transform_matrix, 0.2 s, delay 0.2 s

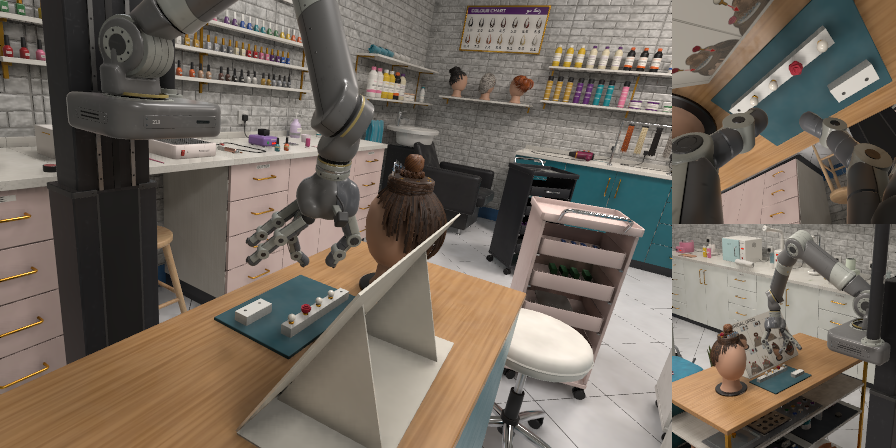R 567 30 148, -16 15 -98, -71 -71 1, 31, tips 0 -28 176, 30 125 157, 0 26 178, -30 125 157. Base. Camera 963 -597 454, -48 82 -30, 84 53 11
matrix: 0.688 -0.709 -0.155 0.567 -0.693 -0.705 0.148 0.030 -0.215 0.006 -0.977 0.148; gripper: 0.031; thumb: 0.000 -0.028 0.176; index: 0.030 0.125 0.157; middle: 0.000 0.026 0.178; ring: -0.030 0.125 0.157
base: 0.000 0.000 0.000

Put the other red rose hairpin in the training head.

matrix: 0.511 -0.853 -0.109 0.565 -0.833 -0.522 0.185 0.009 -0.215 -0.004 -0.977 0.087; index: 0.030 0.124 0.158; ring: -0.030 0.124 0.157
